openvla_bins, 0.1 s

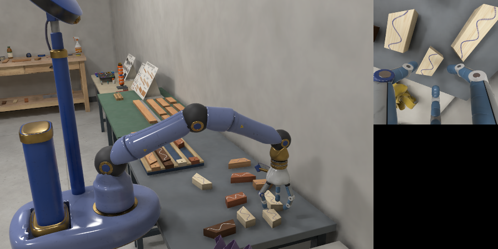R 338 293 1392, 3 95 31, 97 -11 23, 62, tips 0 -49 146, 29 17 146, -30 17 147. Base. Camera 807, -3 -95 -32

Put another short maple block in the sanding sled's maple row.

128 136 130 130 128 127 111 128 128 128 128 128 128 128 128 128 128 128 128
